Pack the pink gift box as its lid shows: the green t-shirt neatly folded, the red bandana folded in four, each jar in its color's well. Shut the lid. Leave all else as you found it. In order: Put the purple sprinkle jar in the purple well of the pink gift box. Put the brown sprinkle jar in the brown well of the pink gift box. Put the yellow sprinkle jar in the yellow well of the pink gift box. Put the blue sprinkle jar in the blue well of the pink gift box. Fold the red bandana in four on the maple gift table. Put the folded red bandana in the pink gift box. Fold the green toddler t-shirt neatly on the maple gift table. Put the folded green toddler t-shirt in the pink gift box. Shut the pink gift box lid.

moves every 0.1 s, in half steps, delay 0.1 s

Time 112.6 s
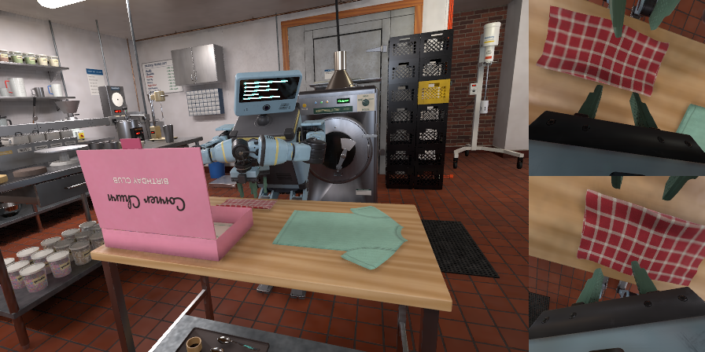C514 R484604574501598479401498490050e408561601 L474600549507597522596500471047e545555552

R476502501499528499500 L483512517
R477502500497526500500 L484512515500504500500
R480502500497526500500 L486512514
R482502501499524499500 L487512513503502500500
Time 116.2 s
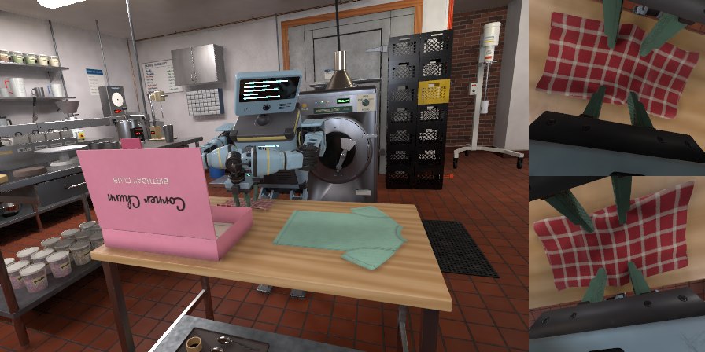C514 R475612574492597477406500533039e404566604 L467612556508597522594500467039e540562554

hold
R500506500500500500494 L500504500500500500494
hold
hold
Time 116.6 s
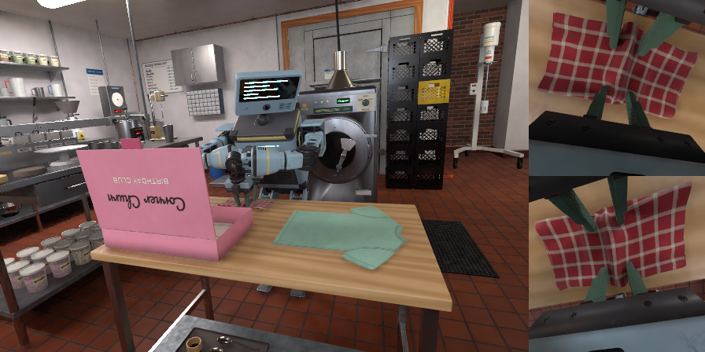C514 R475612574492597477406500533033e404566604 L467612556508597522594500467034e540562554

hold
R500506500500500500494 L500504500501500501493
hold
hold
hold
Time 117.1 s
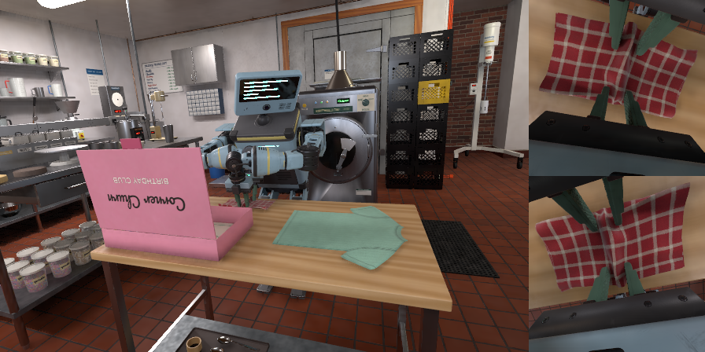C514 R475612574492597477406500533028e404566604 L467612556508597523594500467027e540562554

R500506500501500501494 L500504500500500500495
hold
hold
R500506500501500499500
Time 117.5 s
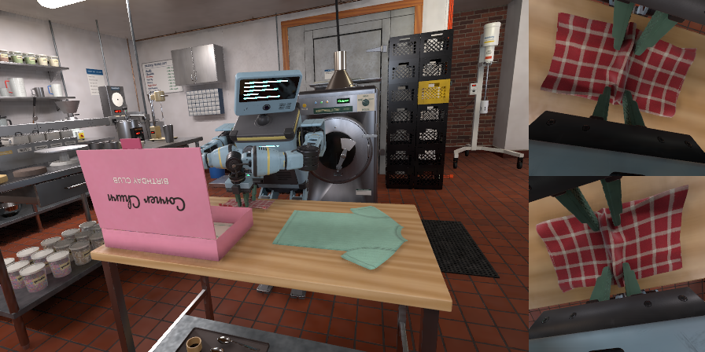C514 R475612574491597477406500533022e404566603 L467612556508597523594500467023e540562554

R500506500501500499494 L499504499501500499493
hold
L500504500500500500500
hold
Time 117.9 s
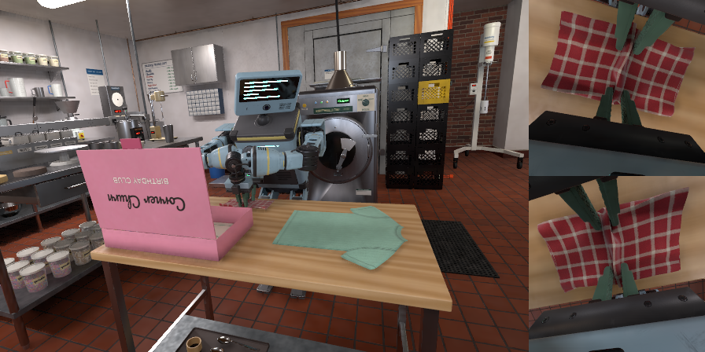C514 R475612574492597477406500533016e404566603 L467612556508597523594500467016e539562554

R500506500500500500494 L500504500500500500494
hold
hold
hold
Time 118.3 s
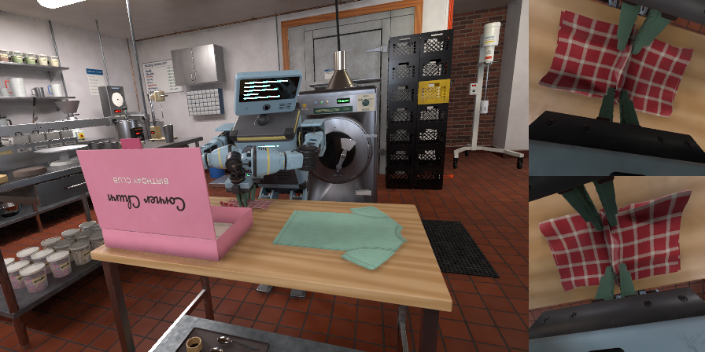C514 R475612574492597477406500533011e404566603 L467612556508597523594500467011e540562554

R499506501500500500496 L499504499500500500496
L499504499500500500504
hold
hold
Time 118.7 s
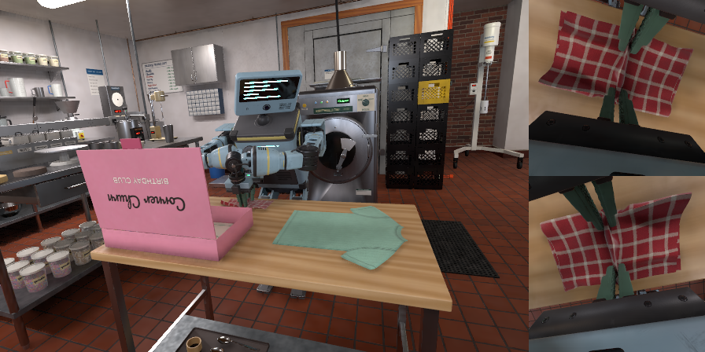C514 R475612574492597476406501533008e404566604 L467612556508597523594500467009e539562554

L500504500500500500490
hold
hold
hold
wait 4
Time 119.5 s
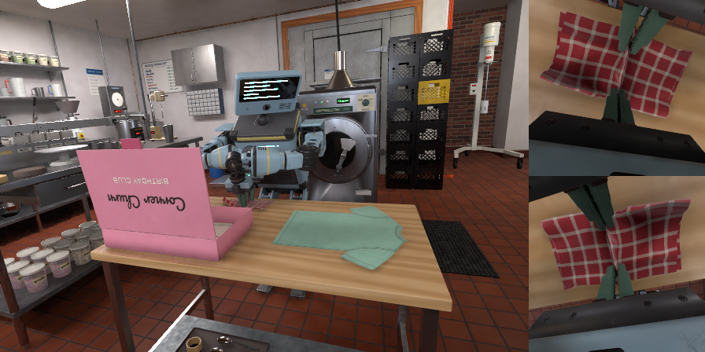C514 R475612574492597476406501533008e404566604 L467612556508597523594500467002e540562554

hold
hold
hold
hold
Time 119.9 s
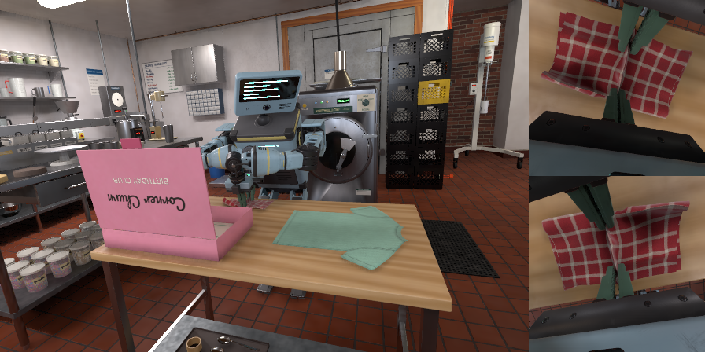C514 R475612574492597476406501533008e404566604 L467612556508597523594500467002e539562554

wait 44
R499500501 L499498499
R499492501 L499492499
R500484500 L499484499
R500478500501500501495 L500478500
R500474500e500474494 L500474500
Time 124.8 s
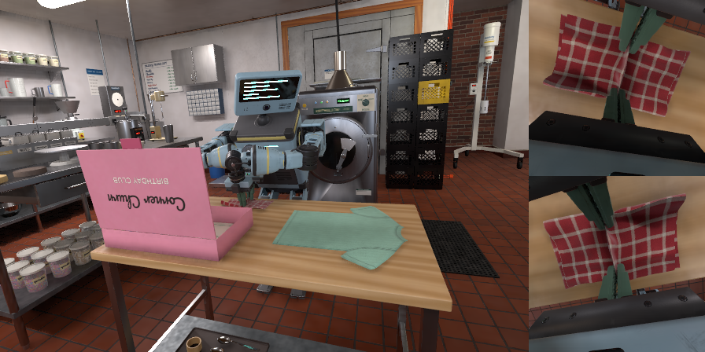C514 R475610574492597477406500533004e404564603 L467610556508597523594500467002e539561554

R500474500500500500500e499466496 L500474500e500480497
R500474500e497464497 L500472500
R500474500e499466499 L500472500
R501476501e499476499 L500476500
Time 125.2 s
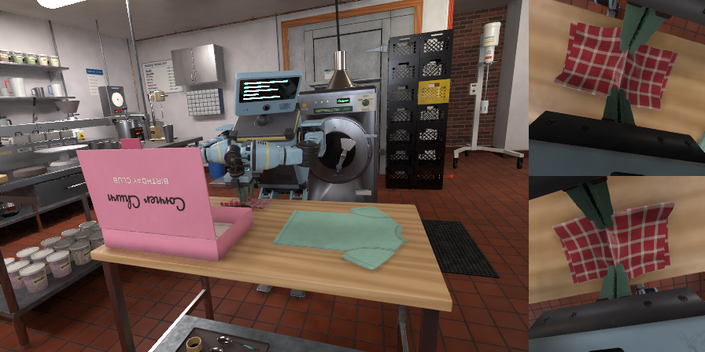C514 R475604574492597477406500533003e404557602 L467604556508597523594500467002e539557554

R500478500 L500480500
R500484500 L500484500
R500488500 L500486500
R500494500
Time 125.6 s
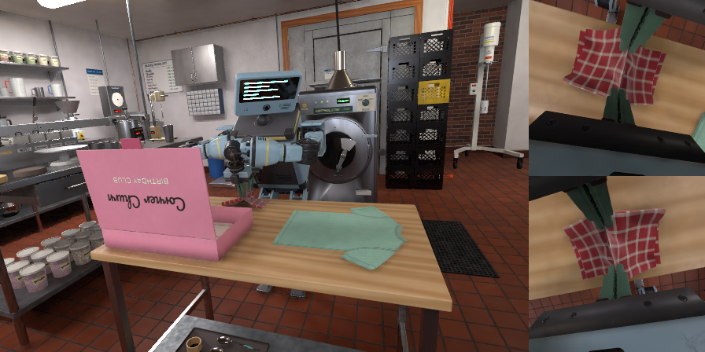C514 R475600574492597477406500533003e404555602 L467600556508597523594500467002e539555554

hold
R500500500
hold
hold
R500492500e496486501 L500492500
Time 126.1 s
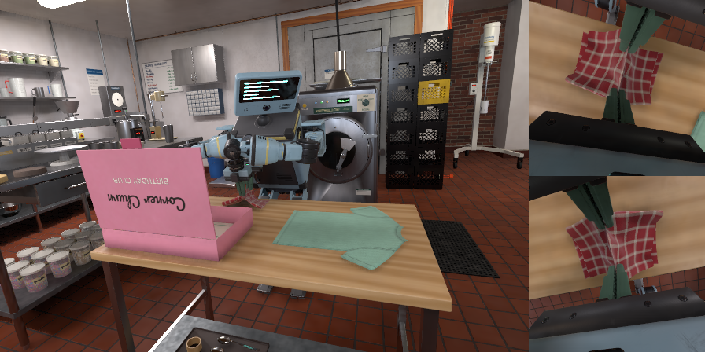C514 R475599574492597477406500533003e404554602 L467599556508597523594500467002e539555554

R500482500e496472501 L500482500
R500474500e499460501 L500472500e500474500
R500470500e497466503 L500470500e503464500
R500466500e499472504 L499468499e500468500
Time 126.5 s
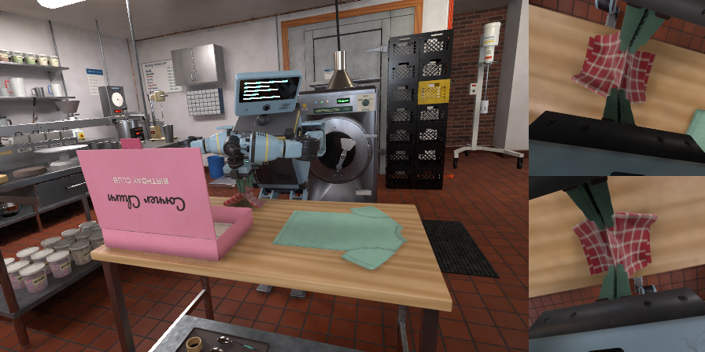C514 R475594574492597477406500533003e404547602 L467594556509597523594499467002e539550554

R500466500e501480501 L499466499e499478501
R500466500 L500464500e500478503
R500464500 L500464500e500472503
R501464501e500466506 L500464500e500464503
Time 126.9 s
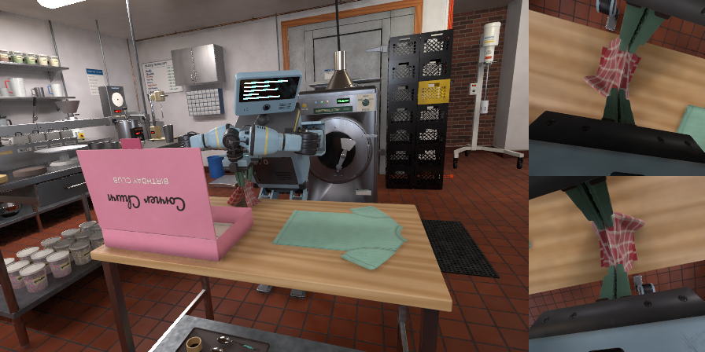C514 R475586574492597477406500533003e404543603 L467586556508597523594500467002e539544554

R499468501e497454508 L500468500e501470504
R499468501e497460508 L500468500e501476504
R499472501501498499500 L500472500e499480504
R496474499501496499500 L500474497500496500500e504478504
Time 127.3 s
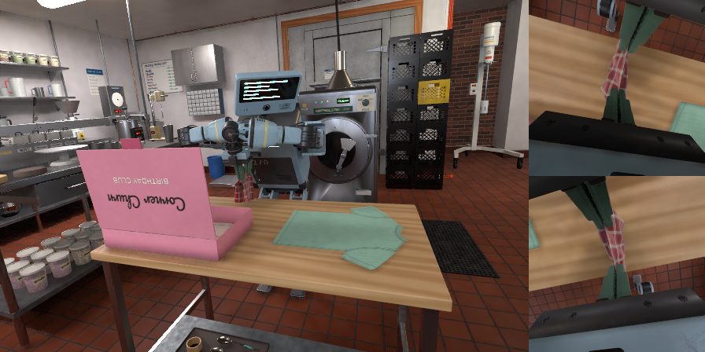C514 R474580574492597477406500533003e404535604 L467580556509597523594499467002e538539555

R493476499500492500500 L500476497499492501500e504476501
R489478497500486500500 L500480494499486501500e508476503
R486480497500480500500 L500480494500480500500e508480503
R482480496500474500500 L497478491501474501500e507484501
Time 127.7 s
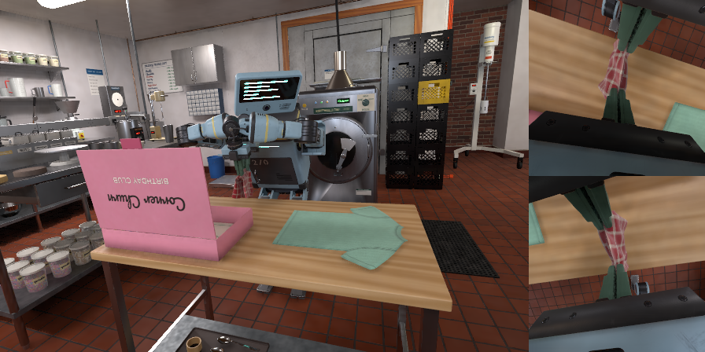C514 R472575573495597477403500523003e401534606 L467575555506597523597500477002e540533556

R479482496500470500500 L497482491501470501500e508488500
R477480494500468500500 L499482490500468500500
R476484493500466500500 L499482490500466500500
R476486493500466500500 L497486491500466500500
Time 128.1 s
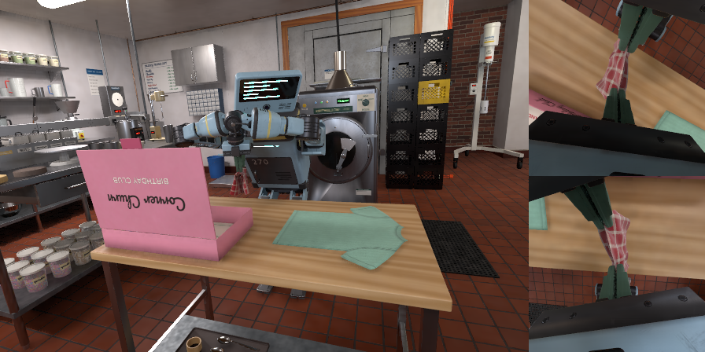C514 R467570572501597476400500496003e396534609 L467571553499597524600500504002e542531556

R476486493500468500500 L497486491500468500500
R477488491500470500500 L499486493501470499500
R476488490500470500500 L497488491501470499500
R475488488500468500500 L496488493500468500500e507486501
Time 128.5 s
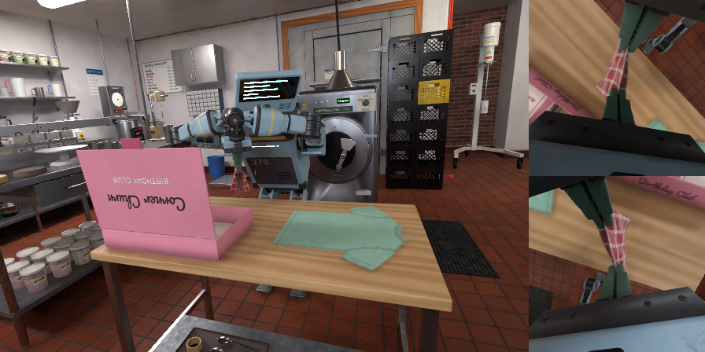C514 R462568570506597477403500476003e391536613 L466568551495597524597500524002e543530556

R473490487500468500500 L493488493500468500500e508486503
R473490487500468500500 L494490494500468500500e507490501
R472490486500468500500 L493492493500468500500e507492501
R473492484500468500500 L494490494500468500500e507490501
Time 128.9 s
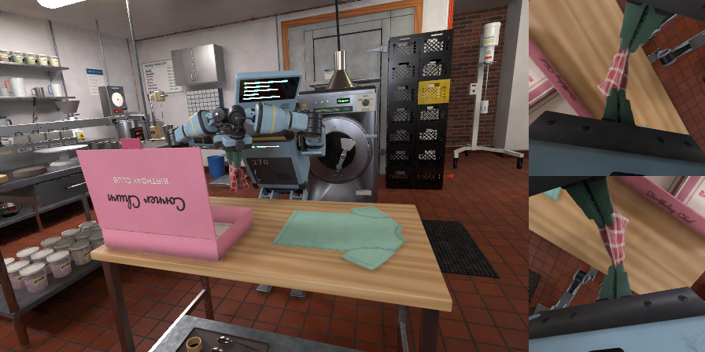C514 R456566567512597479412500453003e387539615 L465566550489597522588500547002e545528556

R475492486500468500500 L493490496499468501500
R476494487499468501500 L494494497500468500500
R479494487499470501500 L494494497500470500500
R480494486500470500500e496500504 L494496500500470500500
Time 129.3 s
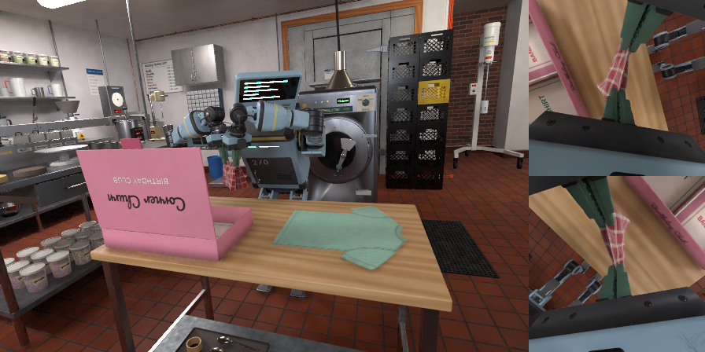C514 R451564564517597482427500432003e385540617 L463564549483597518573500568002e546526556

R482494487501470501500 L496496501499470499500
R482496487500470503500 L496494504500470497500
R483498486499468501500 L496494504500468500500
R483496486500468500500 L496496504500468500500
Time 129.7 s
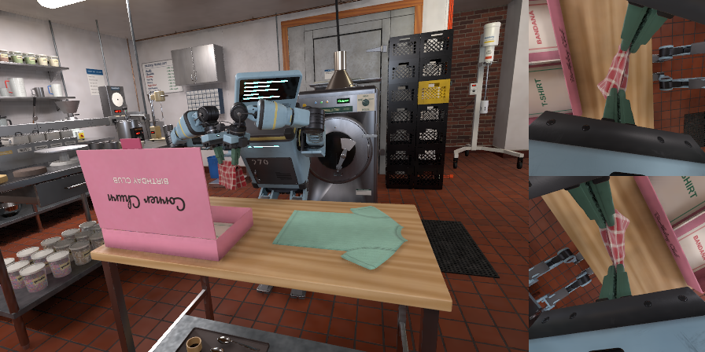C514 R447563561519597486442500418003e385541617 L462563550481597514558500582002e548524557

R485496487500470500500 L496496504500470500500
R487496490500474500500 L496498504500474500500
R490498490500476500500 L497498503500476500500
R490498490500480500500 L497498503501480501500
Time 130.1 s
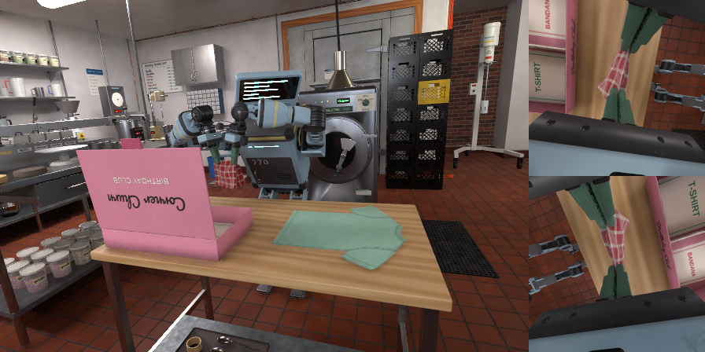C514 R444562558522597491460500408003e386542616 L461563551478597509540500592002e549522557

R492498494500486500500 L497498500501486501500
R494500497500492500500 L499498501500492500500
R499500499
L500500500
